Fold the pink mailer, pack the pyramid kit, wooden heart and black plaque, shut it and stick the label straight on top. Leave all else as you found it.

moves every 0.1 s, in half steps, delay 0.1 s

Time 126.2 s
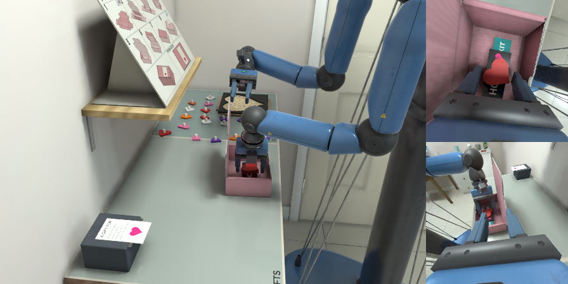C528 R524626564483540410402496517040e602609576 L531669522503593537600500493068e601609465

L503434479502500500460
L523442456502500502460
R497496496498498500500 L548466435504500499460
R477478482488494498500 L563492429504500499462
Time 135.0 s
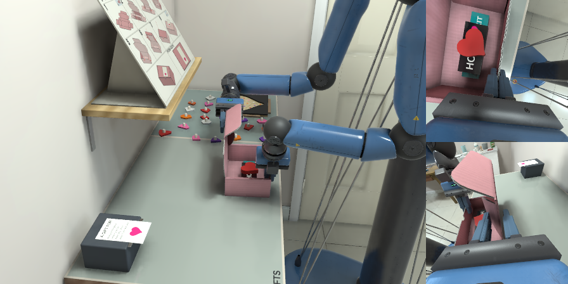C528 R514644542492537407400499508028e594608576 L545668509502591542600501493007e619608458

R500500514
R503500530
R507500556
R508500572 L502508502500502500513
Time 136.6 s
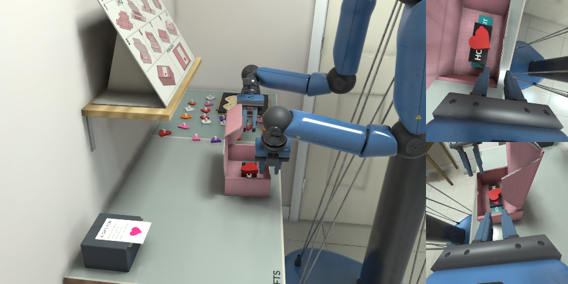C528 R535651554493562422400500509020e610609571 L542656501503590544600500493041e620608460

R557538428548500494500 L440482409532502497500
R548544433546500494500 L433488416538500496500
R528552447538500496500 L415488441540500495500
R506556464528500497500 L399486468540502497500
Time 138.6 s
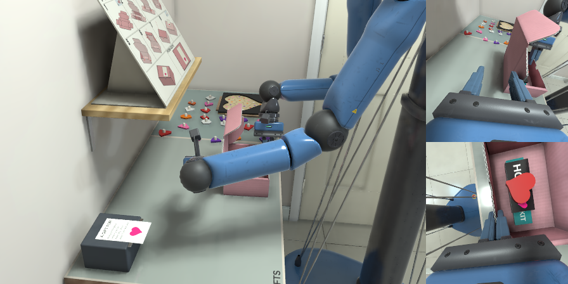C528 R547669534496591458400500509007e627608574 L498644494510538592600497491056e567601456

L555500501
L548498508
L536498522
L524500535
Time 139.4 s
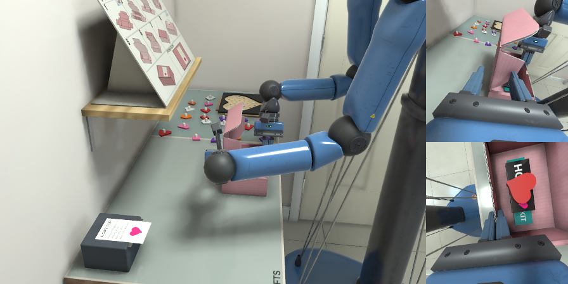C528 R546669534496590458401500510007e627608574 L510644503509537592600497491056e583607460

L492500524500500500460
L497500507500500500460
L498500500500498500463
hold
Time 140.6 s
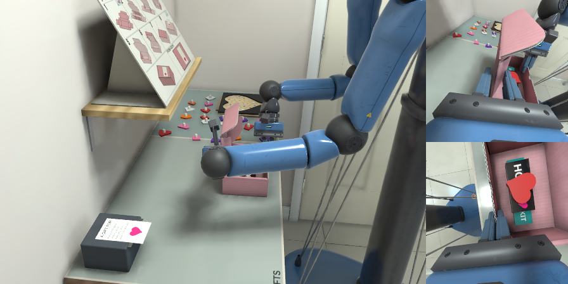C528 R546669534496591458400500510007e627608574 L509644507510537592600497491028e581606461

L500500486
L501500469
L499498443
R500500500500498500513 L496498428
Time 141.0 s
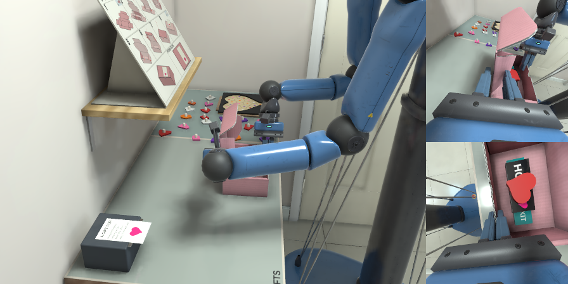C528 R547669534496591458400500509007e627608574 L509644502509537592600497491028e581607460

L495500448
hold
hold
hold
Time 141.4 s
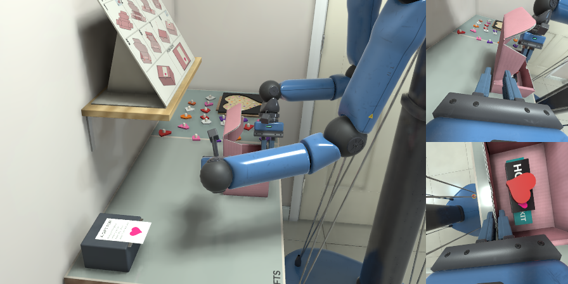C528 R546669534496591458400500509019e627608574 L508644494509537592600497491028e579606458

hold
R500496502 L498504500500502500472
R501480508 L486526498498504502500
R503460516 L471550499498506502500
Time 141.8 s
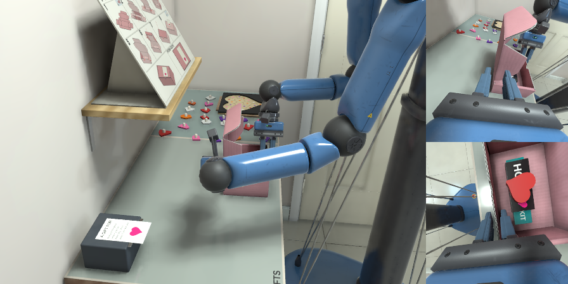C528 R547668535496591458400500508020e627608574 L508645494510537592599497490028e579606458

R499434516 L466564506498506502500
R494410513500500502500 L470566515498506502500
R489394494508502509500 L483560533496506501500
R487386472517504515540 L498552551496508501500
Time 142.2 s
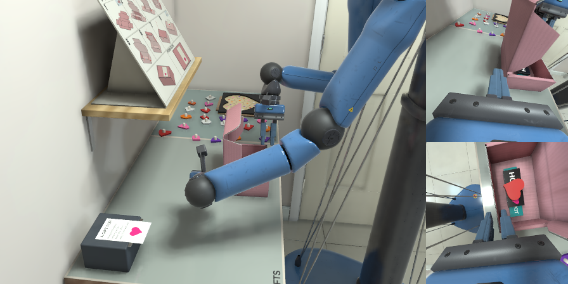C528 R546652537495591459400498509020e628608574 L501659496514538591599499485000e565600456

R487382460521506519500 L512542557498508502500
R485384456521506519500 L515530554498506502500
R474388452520506523500 L519520543496506503500
R457400450517506528500 L519512531496506503500
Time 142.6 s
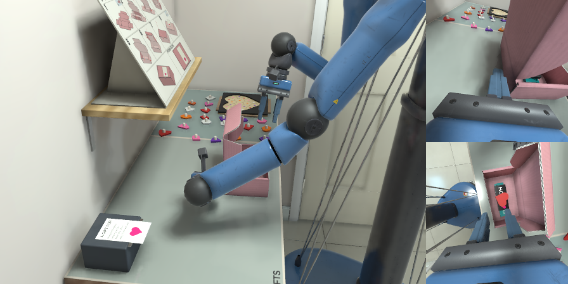C528 R542627529480594474402482511042e620609575 L504667508519540590598500480000e556596460

R427430453518504525500 L515506516
R401460456522504521500
R394478459525506516500
R399490466526506510500
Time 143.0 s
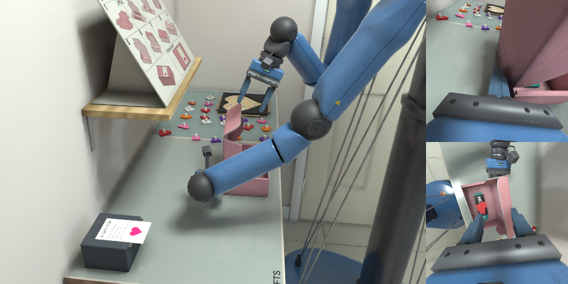C528 R525613519462592490408463511060e601609564 L506668511520541589597500477000e559597462

R419504477521504507500
R445514487513502504500
R473512494
R492506501500500502500
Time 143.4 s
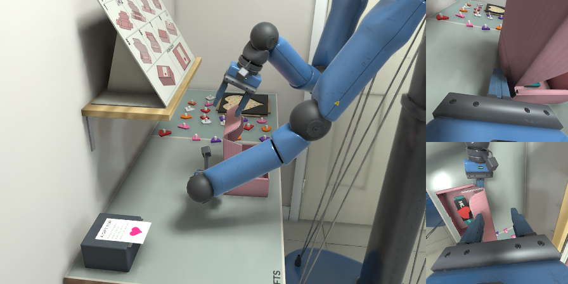C528 R509614514458591504409458508060e587605553 L506668511520541589597500477000e559597462

hold
hold
hold
hold
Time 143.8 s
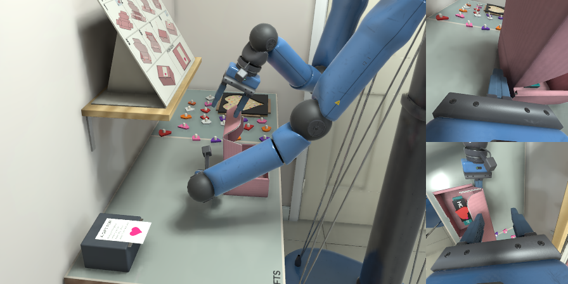C528 R509614514458591504410457508060e587605553 L506668511520541589597500477000e559597462

R504516499 L504500499
R512534500500502498500 L508498501
R538542498499502496500 L510498500500502500500
R562542496499500494500 L508498501
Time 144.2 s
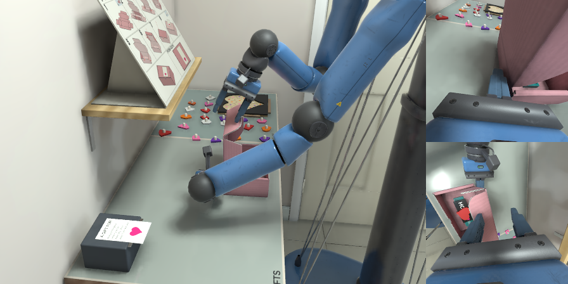C528 R511619514459591504409459509060e589605554 L507668511521541589597500477000e560598462

R568546495499498492500 L506500501
R562552496500500490500
R550558496498500490500
R542562495498500490500
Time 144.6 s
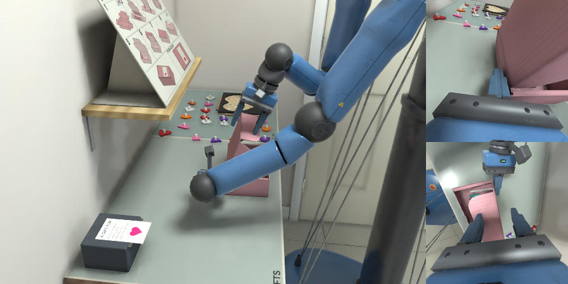C528 R525630513464593503407464509059e598608560 L508668511521541589597500477000e561599462

R534564496498500490500
R524564498501500492500
R516564499501500492500
R508562499499500492500
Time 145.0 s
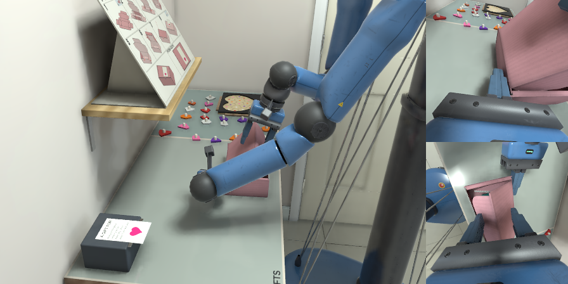C528 R532644512471596503405471509060e603609564 L508668511521541589597500477000e561599462

R502556500499500492500
R500546500499500494500 L500500500
R500530500499500496500
R504516499501500494520
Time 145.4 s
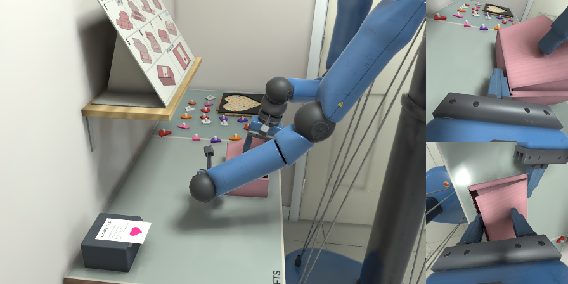C528 R534655512477597502403477509060e604609565 L508668511521541589597500477000e561599462

R508510499500500490500
R514510500498500486500
R514512500497500484500
R512516500499500482500
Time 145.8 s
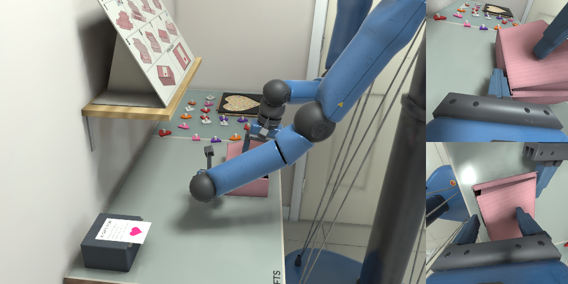C528 R536657512485599501402485510080e604609565 L508668511521541589597500477000e561599462

R508518499497500484500
R504518499498500486500
R502516500498500488500
R502514500500500488500
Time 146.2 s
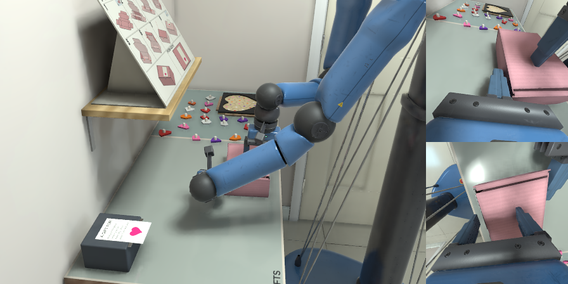C528 R538661512496600500401496510080e601609563 L508668511521541589597500477000e561599462

R500508500
hold
hold
hold
hold
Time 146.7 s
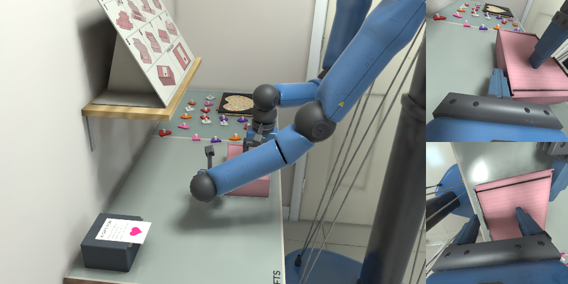C528 R538661512499600500400499510080e600608562 L508668511521541589597500477000e561599462

hold
L498500498
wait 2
L498502500
hold
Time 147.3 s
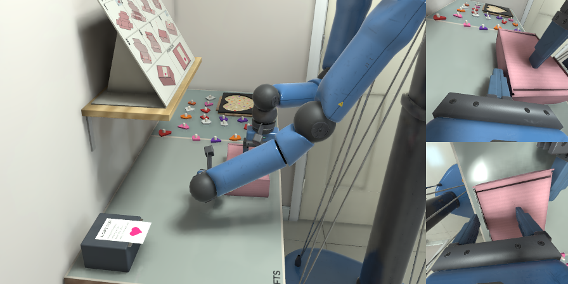C528 R538661512499600500400499510080e600608562 L508668511521541589597500477000e561599462

R500496500 L494496491
R500478500 L491490471
R496462513 L486486454500500500518
R492458538 L484484442
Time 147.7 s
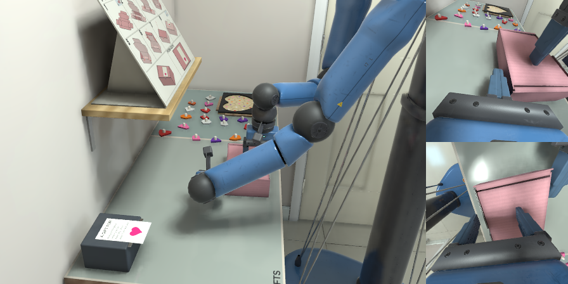C528 R538660512500600500400500510080e599608562 L507667509521541589597500477000e560598461

R486468561500500500460 L481482436
R482482574500500502460 L477482437
R479492581501500508460 L474486440
R479496583502498514460 L470488440498498500500
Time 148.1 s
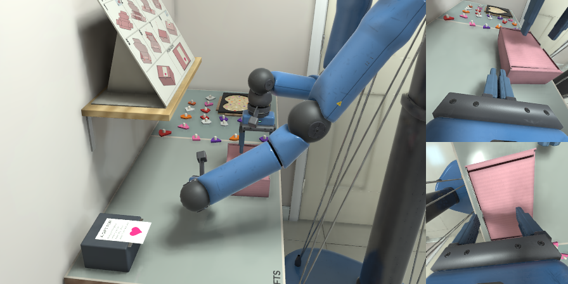C528 R535653523499600500400499510076e602609565 L502664495521541589597500477015e555595455

R479498583503498518460 L468488441494494503500
R481496582503500518460 L466490441491492506500
R481494580503500518460 L466492443492490513500
R479496583503500520500 L462490443500486524500
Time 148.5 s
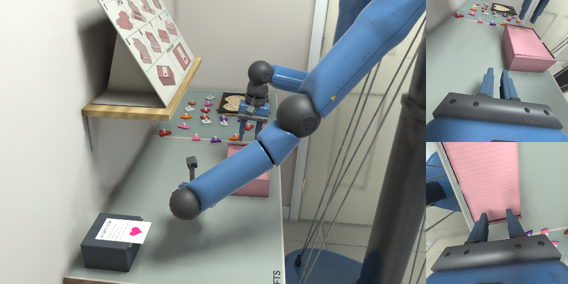C528 R530652542488599501401488509034e610609571 L495661482517544588598502481018e548588448

R479496583501500520500 L462492443504482534500
R479496581501500518500 L462492441501476542500
R480496576503500518500 L464492443494472548500
R484496572503500520500 L464490443490468550500
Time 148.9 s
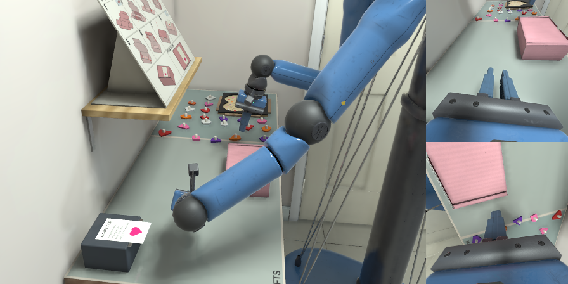C528 R525651560474597501404474509000e618609572 L487659469493545589596526494018e554592443

R486496561503500520500 L464490443486466549500
R488498547503500518500 L464492443482466548500
R491498530502500514500 L462492443479466546500
R496500513 L462494443477466544500
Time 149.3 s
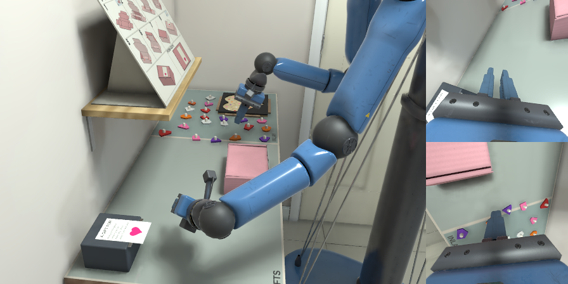C528 R522650573461592503408461508000e624608571 L479657456455545577579560511018e570601445

L464496441475466543500
L465498439472466541500
L470500440470464539500
L475504445468462538500
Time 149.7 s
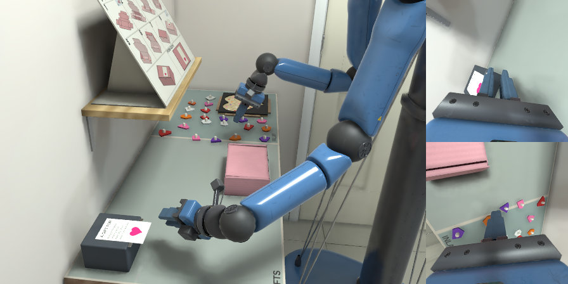C528 R522650575458591503409458508000e625608571 L471656443425538554552584514018e579605449

L480508455465462534500
L486510466465460532500
L492508479473468523500
L498506490487484508500
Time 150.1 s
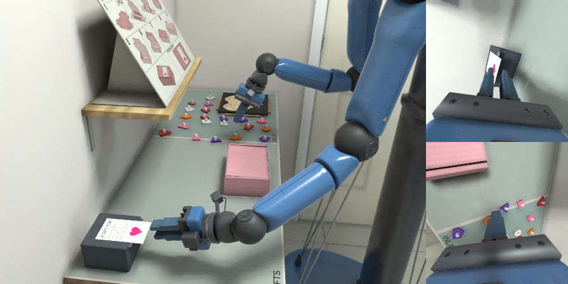C528 R522650575458591503409458508000e625608571 L466657433405524521525597501018e585607453

L500502498496496503500
hold
hold
hold
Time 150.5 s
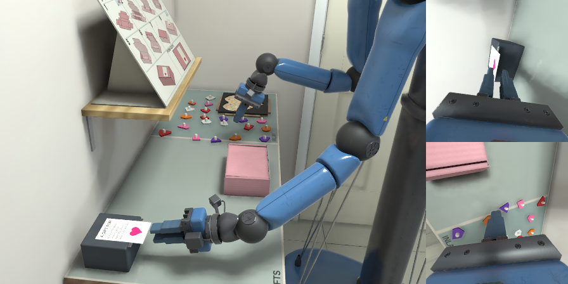C528 R522650575458591503409458508000e625608571 L466658431403521513520598497018e586607454

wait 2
R502498500 L502500502
hold
R502500500
hold
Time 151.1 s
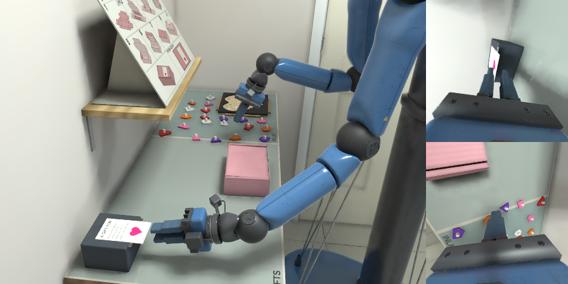C528 R522650575458591503409458508000e626608571 L466658431403521514520598497018e586607455

hold
L481498505
L463498508500498500500
L464498506
L478500502
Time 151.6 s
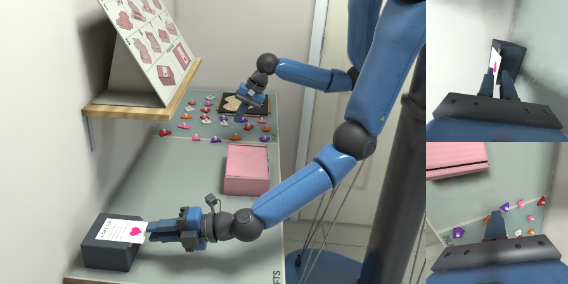C528 R522650575458591503409458508000e626608571 L462657432403520513520598498018e583606454

L490500502
hold
hold
L500498500500500500482
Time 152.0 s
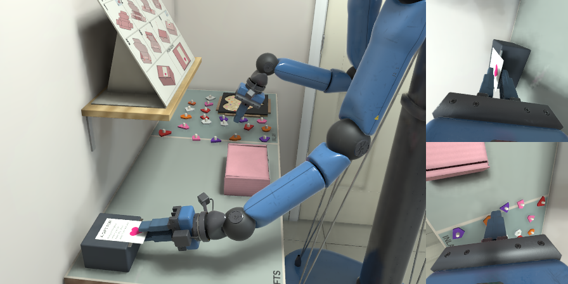C528 R522650575458591503409458508000e626608571 L459658433403521513520598498018e580605453

L500500500
hold
hold
hold
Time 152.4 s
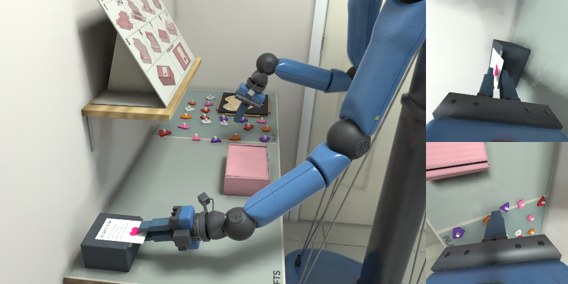C528 R522650575458591503409458508000e626608571 L459658433403521513520598498015e580605453

hold
hold
R498500500
hold
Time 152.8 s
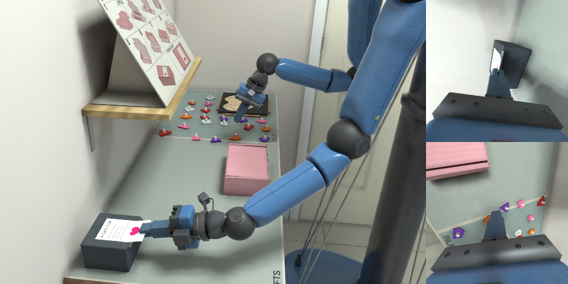C528 R522650575458591503409458508000e626608571 L459657433403520513520598497000e580605453

hold
hold
L500494500
L502478500
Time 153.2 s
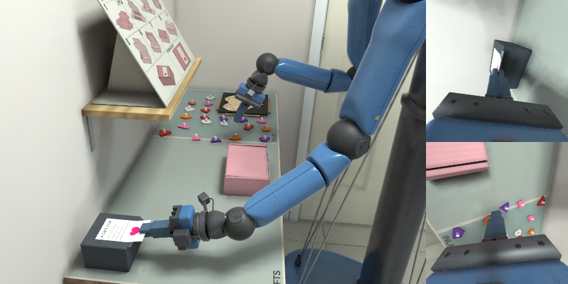C528 R522650575458591503409458508000e625608571 L459657433403520513520598497000e580605453

L502452502
L507438503
L516438511
L522446523
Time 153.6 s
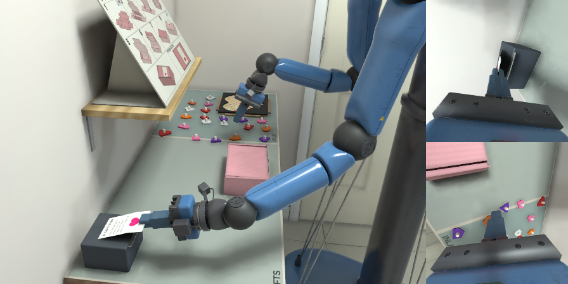C528 R522650575458591503409458508000e625608571 L460648433403521513521598498000e585607455

L509468543
L491490566500500502500
L484498596501498504500
L488498620499498506500
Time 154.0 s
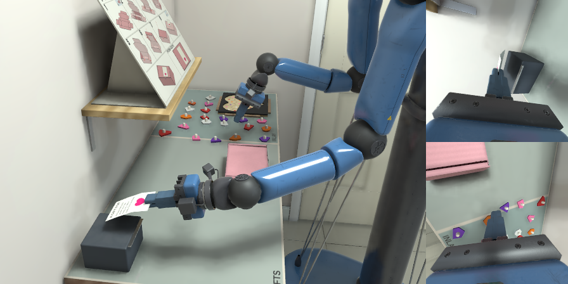C528 R522650575458591503409458508000e625608571 L461641442403521512520598498000e592609459

L499500628
L509500626501500504500
L519498625503500504500
L528500621503500504500
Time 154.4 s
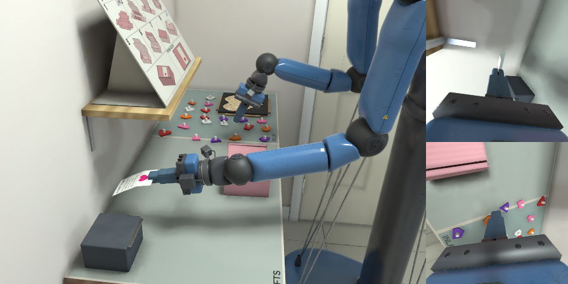C528 R522650575458591503409458508000e625608571 L460641469402517511517599498000e595609463

L540498615
L547500610500500502500
L556502604500498502500
L563500599
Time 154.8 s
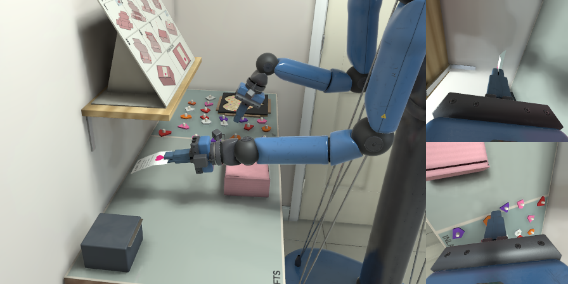C528 R522650575458591503409458508000e625608571 L469641495402516510516599499000e599609465

L572502591
L579502582
L583502573500500502500
L586504567500498502500
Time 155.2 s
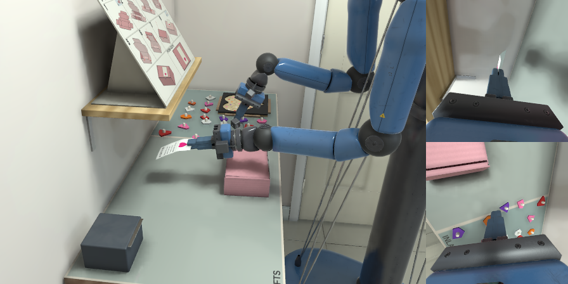C528 R522650575458591503409458508000e625608571 L484642516402515510515599499000e603609464

L582502555
L576502542
L562502530498500500500
L546502519
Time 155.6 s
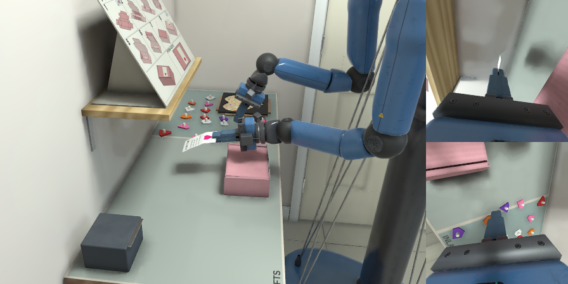C528 R522650575458591503409458508000e625608571 L503642528401514508514599499000e606609462

L524500508
L507500503
hold
hold
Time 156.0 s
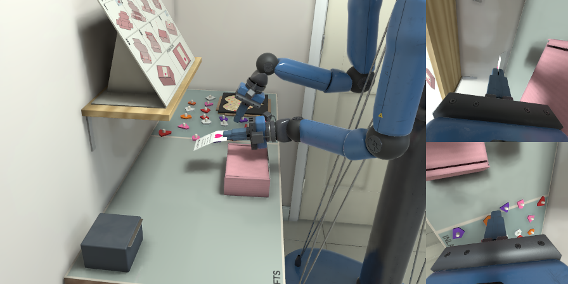C528 R522650575458591503409458508000e625608571 L509643531401514508514599499000e606609461

B499500500
B491500500
B476501500
R506496499500500502500 B461503500
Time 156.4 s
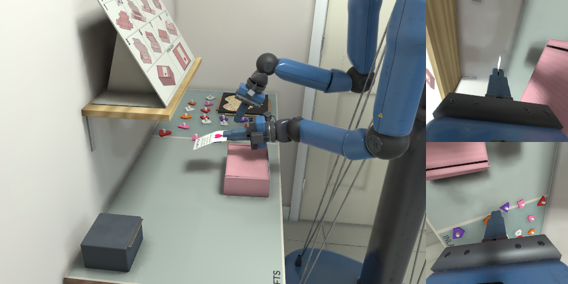C528 R523651575459591503409459508000e627608571 L510643531401514508514599499000e607609461

B451504500
B450504499
B456503499
B470502500
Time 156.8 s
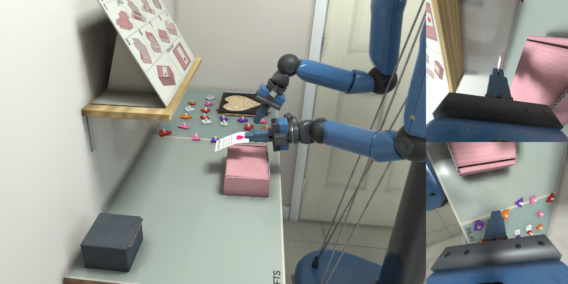C528 R543650572458591503410458508000e646608568 L530642528401514508514599499000e626609458

B487501500
hold
R486508502
hold
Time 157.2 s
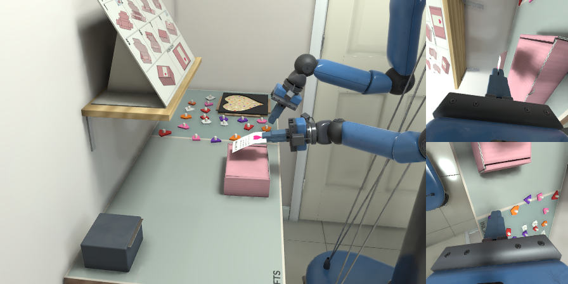C528 R552650571457590504410457508000e655608567 L539642527401514509514599499000e635609457

hold
hold
hold
hold
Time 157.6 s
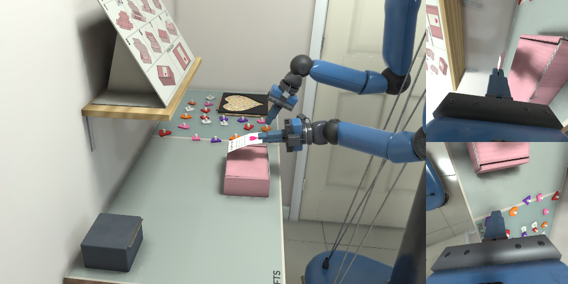C528 R551650571458591504410458508000e654608567 L538643527401514508514599499000e634609457

hold
hold
R470500493499500494500 L496518499
R445498485500500488500 L496532499500498500500
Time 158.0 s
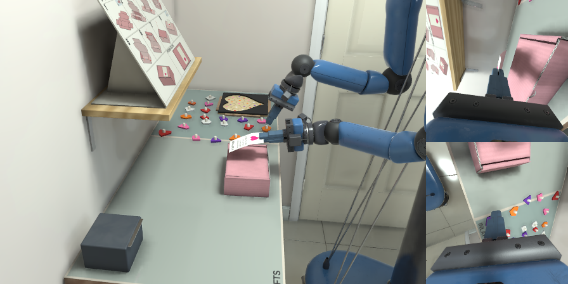C528 R551650571458591503410458508000e655608567 L538643527401514509514599498000e634609457

R423498479500500486500 L498536498
R412500472498500486500 L498536500
R418500457497500484500 L502534500
R433500438499500484500 L506530499
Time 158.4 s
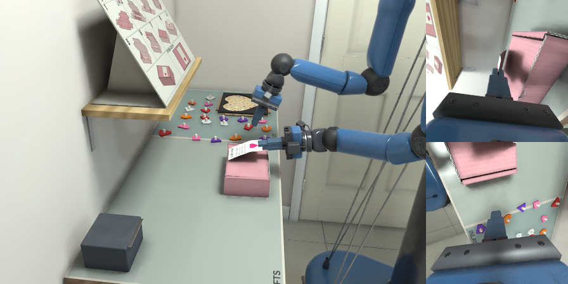C528 R535650567467594503406467508000e633609567 L537650527401514508514599499000e633609460

R448500422500500486500 L510526498
R463500411498500488500 L512520498
R474502405498498488500 L508512499
R480508406498498486500
